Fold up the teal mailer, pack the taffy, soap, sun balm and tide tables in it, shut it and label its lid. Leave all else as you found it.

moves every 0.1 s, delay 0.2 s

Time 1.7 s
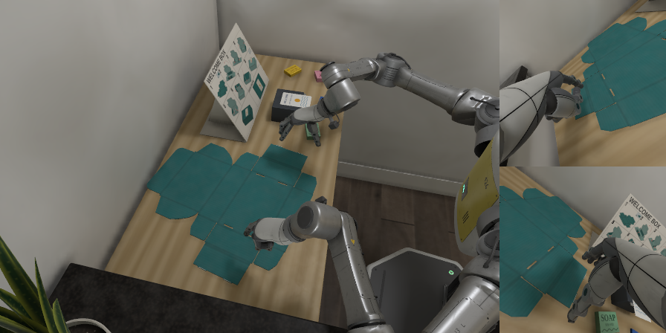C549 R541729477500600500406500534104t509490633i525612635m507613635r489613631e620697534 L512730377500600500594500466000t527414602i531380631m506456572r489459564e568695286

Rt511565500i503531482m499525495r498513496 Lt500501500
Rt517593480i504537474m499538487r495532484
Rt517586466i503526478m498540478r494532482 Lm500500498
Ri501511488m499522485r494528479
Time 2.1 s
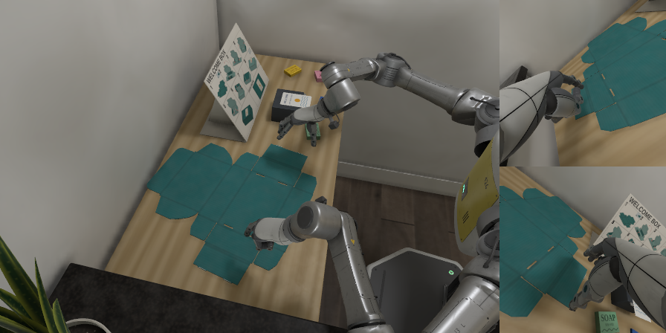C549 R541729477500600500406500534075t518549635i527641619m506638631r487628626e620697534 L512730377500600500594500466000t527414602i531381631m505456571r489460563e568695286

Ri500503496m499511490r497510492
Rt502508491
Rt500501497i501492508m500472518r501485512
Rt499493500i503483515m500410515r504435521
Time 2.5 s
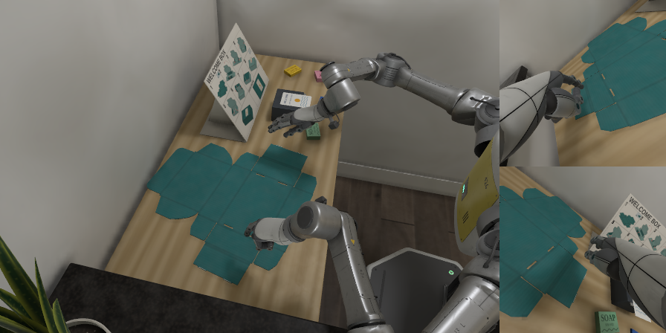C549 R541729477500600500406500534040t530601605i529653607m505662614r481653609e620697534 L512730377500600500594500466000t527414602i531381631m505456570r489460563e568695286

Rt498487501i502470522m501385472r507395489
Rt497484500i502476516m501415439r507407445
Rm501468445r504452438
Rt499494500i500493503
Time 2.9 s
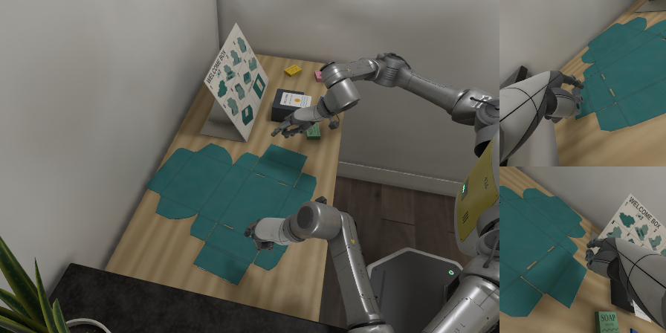C549 R541729477500600500406500534000t528592602i531626628m506546597r488548604e620697534 L512730377500600500594500466000t527414602i531381631m505456570r489460563e568695286

Rt500497500
Rt500499500r500501494
R501498501t500499501m500500497 L501497501
R501494501t500499500e500496500 L501494501e498496502
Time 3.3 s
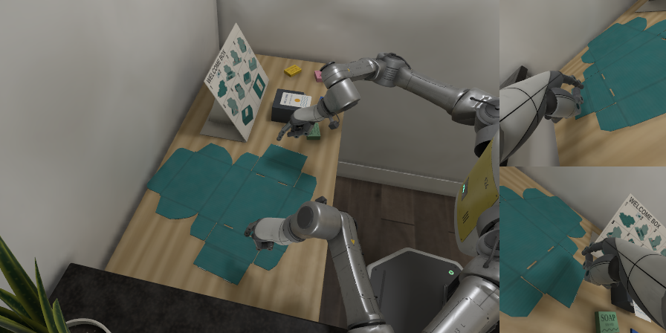C549 R541729477500600500406500534000t527586602i531619631m506543576r489539567e620697534 L512730377500600500594500466000t527414602i531381631m505456570r489460563e568695286

R502489500r500501499e500491500 L502489500e499491502
R502484500e499486499 L502484500e499486501
R501480500m500500497e499483499 L502480500e498484502
R501476500t500500501e499480499 L501476500e498481502
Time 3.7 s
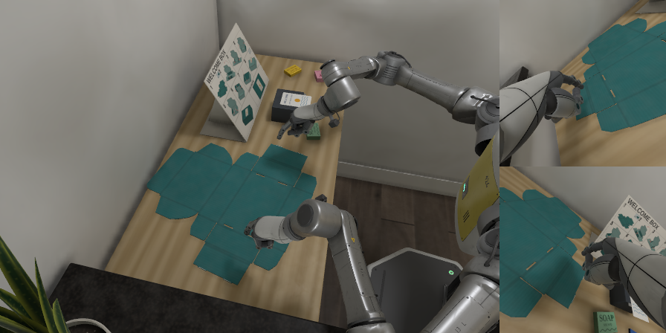C549 R541726477500600500406500534000t527585601i531619631m505543574r489541563e620693534 L512726377500600500594500466000t527414602i531381631m505456570r489460563e568691286

R501474500e499477499 L501473501e498478502
R502476500m501500497e499478499 L501474501e498478502
R501478501e500480500 L501477500e498480502
R501479501e500480500 L501479500e499481502
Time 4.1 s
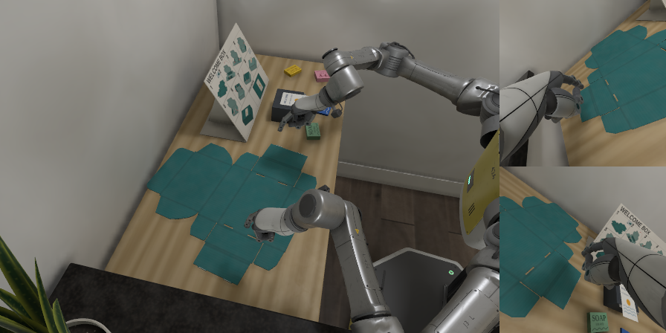C549 R541715477500600500406500534000t527585602i531619631m505543573r489541563e620683534 L512716378500600500594500466000t527414602i531381631m505456570r489460563e568681286

R501477500e499479499 L501477500e499480502
R502477500m500500497e499479499 L501476500e498479502
R502481500e500482500 L502480500e499482502
R501479500e499481499 L502479501e498481502
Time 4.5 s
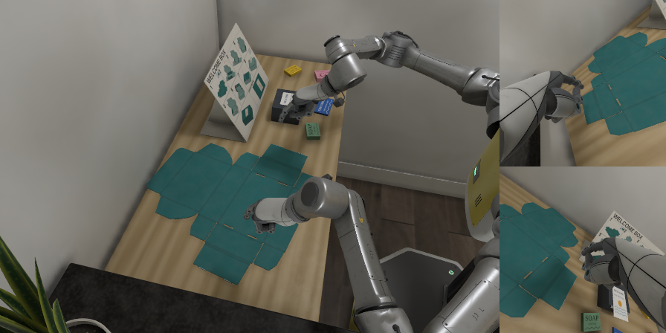C549 R541704477500600500406500534000t527586602i531619631m506543572r489541563e620674534 L512705377500600500594500466000t527414602i531381631m505456570r489460563e568671286

R501478500e499480499 L501479501e498481502
R501480501e500481500 L501480500e498482502
R502481501e500483500 L501481500e499483502
R502479500e499482499 L501479500e498482502
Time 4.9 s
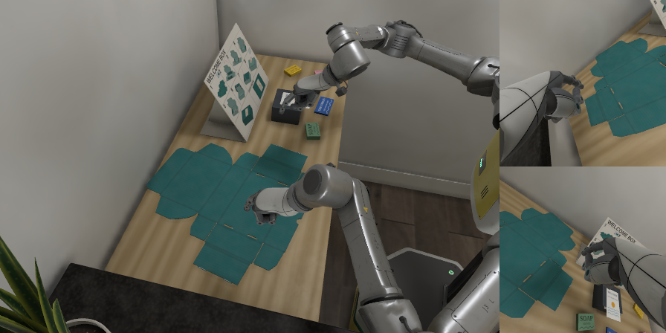C549 R541696477500600500406500534000t527586602i531619631m506544571r489541563e620665534 L512697377500600500594500466000t527414602i531381631m505456570r489460563e568663286

R501480500e499482499 L501479500e498483502
R501481500e499482499 L502480500e498483502
R501481500e499483499 L502481501e498483502
R502481501e499484499 L501481501e498483503
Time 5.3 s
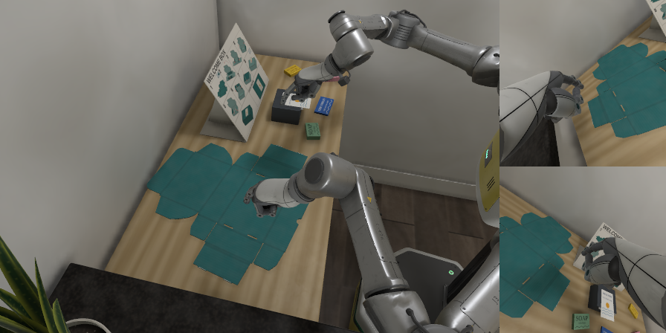C549 R541688477500600500406500534000t527586602i531619631m506544571r489541563e620656534 L512688377500600500594500466000t527414602i531381631m505456570r489460563e568654286

R502481501e500483499 L501481500e498484502
R501480500e500481499 L502480500e499482502
R501478500e499479499 L502477500e498479502
R502479500e499480499 L501478500e498481502
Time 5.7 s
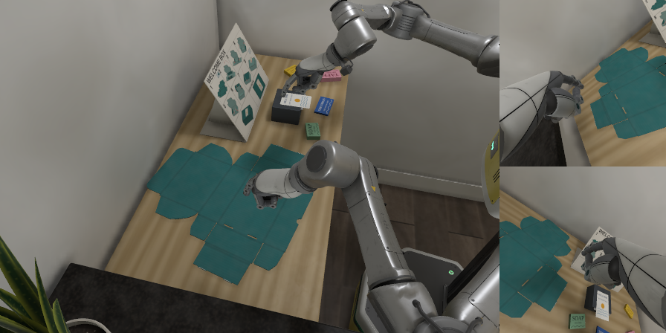C549 R541679477500600500406500534000t527586602i531619631m506544571r489541563e620648534 L512680377500600500594500466000t527414602i531381631m505456570r489460563e568646286

R502482500e500483499 L501482501e498484502
R501486501e500486499 L501486501e499485502
R501491501e499491498 L502490501
Re499497499
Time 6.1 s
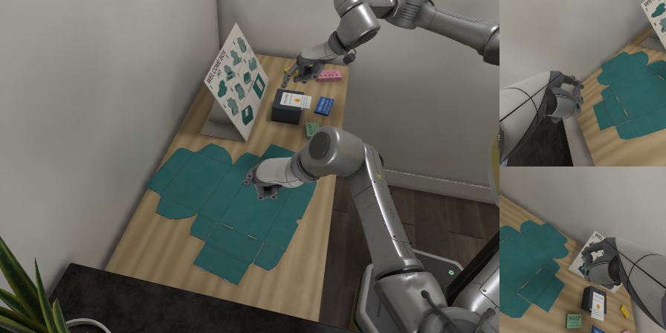C549 R541672477500600500406500534000t527586602i531619631m506544571r489541563e620640534 L512673377500600500594500466000t527414602i531381631m505456570r489460563e568638286

R501498500
hold
hold
hold
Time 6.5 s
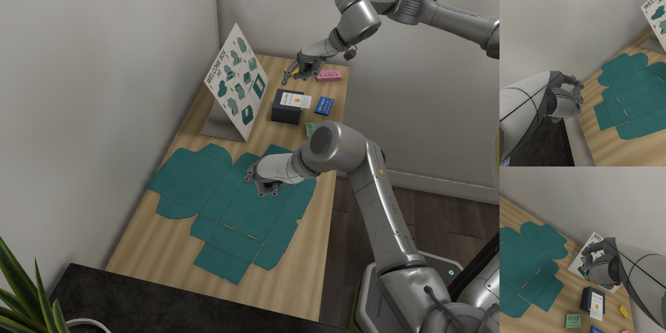C549 R540671477500600500406500534000t527586602i531619631m506544571r489541563e620639534 L512672378500600500594500466000t527414602i531381631m505456570r489460563e568637286

L501498500
L499498502500500501500
L494497506501501502500
L487496512503502505500e493516510
L479494518505503507500e490526516
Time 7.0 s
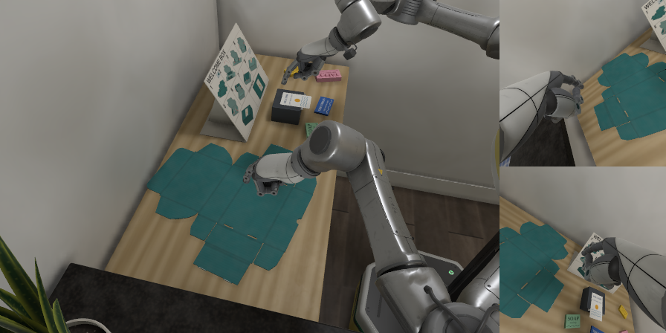C549 R541671477500600500406500534000t527586602i531619631m506544571r489541563e620639534 L511671378499600500594501466000t527414602i531381631m505456570r489460563e567638287

L473494522506503509500e488533522
L468495523506503511500e488540528
L464498522507502512500e490547532
R502499500 L461502519507500512500e493552537
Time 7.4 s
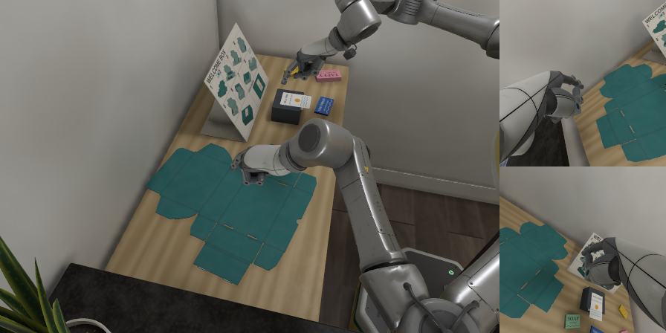C549 R540671477500600500406500534000t527586602i531619631m506544571r489541563e620639534 L498669388487599509591515462000t527415602i531381631m505456570r489460563e563651296

L460509515506497512500e497556542
L461518509504495511500e503558545
L463529502503493509500e510559548
L468542496501492506500e516558549
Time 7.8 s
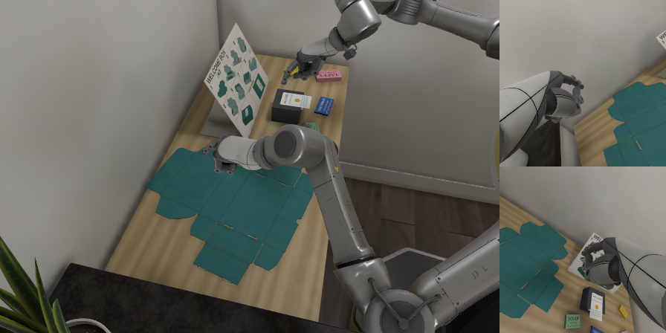C549 R540671477500600500406500534000t527586602i531619631m506544571r489541563e620639534 L479673395472594517588532466000t527415602i531381631m505456570r489460563e562673312

L475554492498491504500e522555550
L484564490495490501500e526550550
L493570489493491499500e529544548
L502572490492493497500e530537544
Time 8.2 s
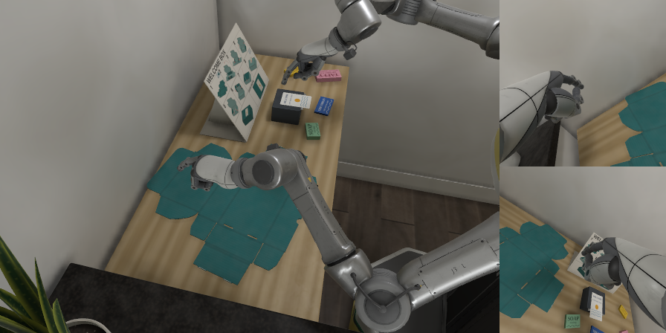C549 R540671477500600500406500534000t527586602i531619631m506544571r489541563e620639534 L468691392466593513590536476000t527415602i531381631m505456570r489460563e571696332

L509570493492494495500e529530540
L514564495492495494500e526523536
L516555497492497494500e522517530
L515542498494498495500e517511522
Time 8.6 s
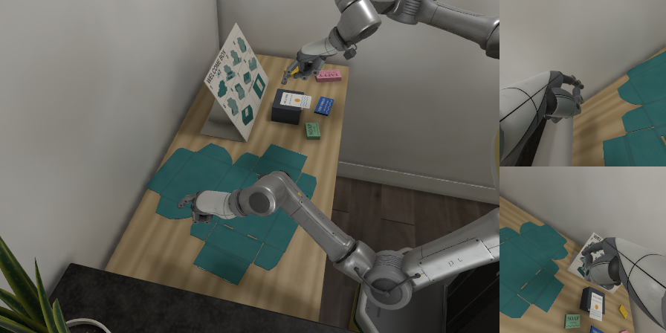C549 R541671477500600500406500534000t527586602i531619631m506544571r489541563e620639534 L469722388472596500594528481000t527415602i531381631m505456570r489460563e583710349

L512527499496499497500e511506515
L507513499e505502508
hold
hold
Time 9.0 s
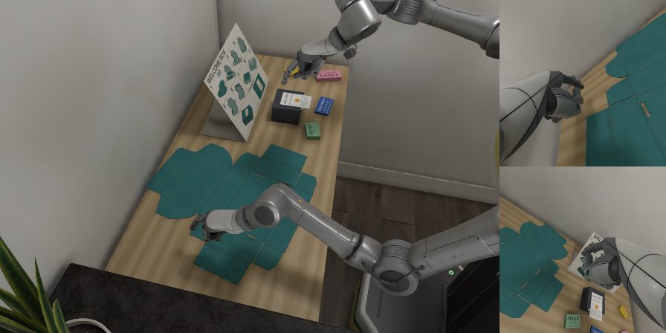C549 R541671477500600500406500534000t527586602i531619631m506544571r489541563e620639534 L475739387478597493596520481000t527415602i531381631m505456570r489460563e590714355

hold
L501499500
hold
L502498500
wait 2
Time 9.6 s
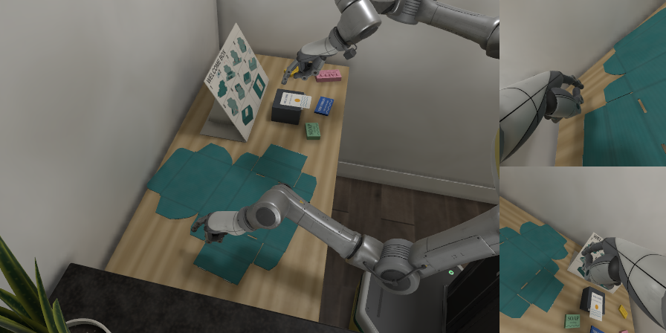C549 R541671477500600500406500534000t527586602i531619631m506544571r489541563e620639534 L475739387478597492596520481000t527415602i531381631m505456570r489460563e590714355

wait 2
R502502495497500500500
R503506488491500499500e501507500
R503510480485501499500e501510499
R505513471478502498500e503514500
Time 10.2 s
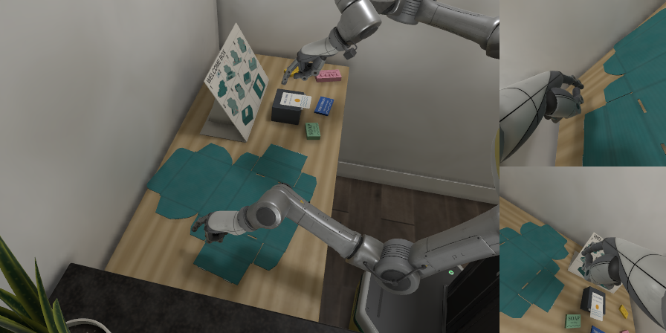C549 R541672475501600494406503534000t527586602i531619631m506544571r489541563e620640534 L475739387478597492596520481000t527415602i531381631m505456570r489460563e590714355

R507512463471504496500e505519501
R508509457464507494500e506524500
R507503452457510492500e508525501
R506493451451514489500e510530500
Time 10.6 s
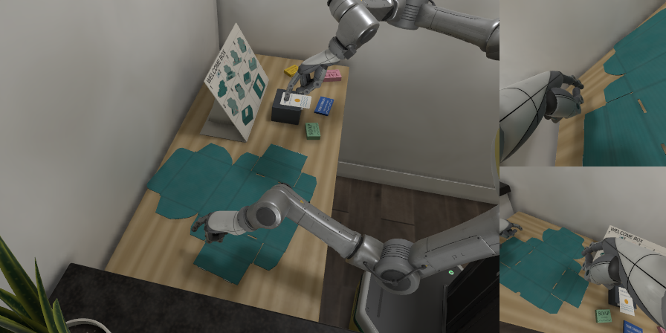C549 R543677461504592461408519534000t527586602i531619631m506544571r489541563e622647535 L475739387478597492596520481000t527415602i531381631m505456570r489460563e590714355

R502481455445518484500e511532499
R494469462439522480500e511535496
R484459475434526475500e511538493
R473454492430528469500e509540489 L501499499
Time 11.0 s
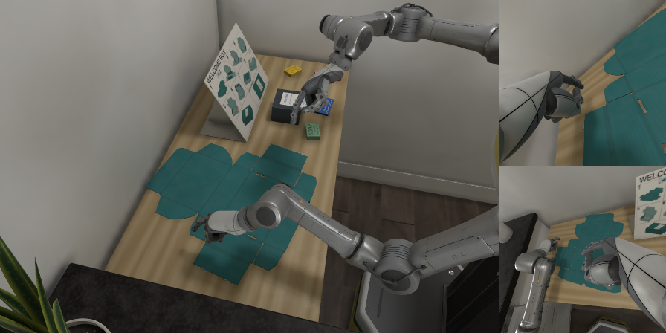C549 R543667436498528404427565521000t527586602i531619631m506544571r489541563e626660534 L475739387478597492596520481000t527415602i531381631m505456570r489460563e590714355

R462457511427529464500e508542485
R454468530425528459500e506543480
R449486545422527455500e505543476
R448511555421527453500
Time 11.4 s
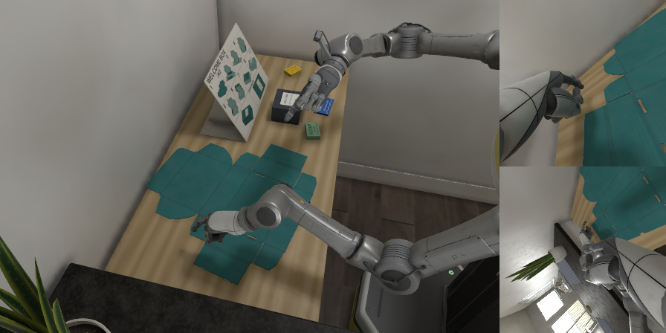C549 R528648438458452423462586467000t527586602i531619631m506544571r489541563e629675529 L475739387478597492596520481000t527415602i531381631m505456570r489460563e590714355

R453539559421526452500
R463565556423526453500
R476584548427526455500
R491594539432527458500e507533470
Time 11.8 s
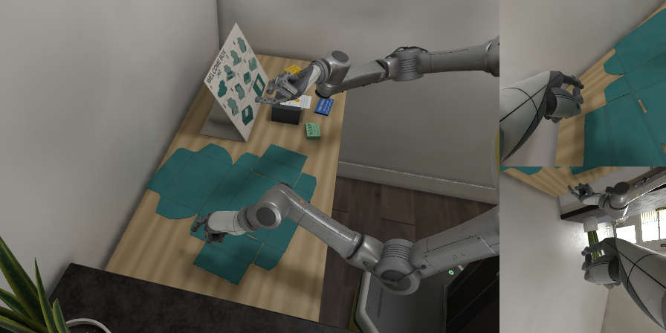C549 R502662469405476521476511404000t527586602i531619631m506544571r489541563e631691518 L475739387478597492596520481000t527415602i531381631m505456570r489460563e590714355

R505595531439528462500e509528474
R517588525447529466500e509523479
R525577522455529470500e509518483
R529565519463528474500e509514487
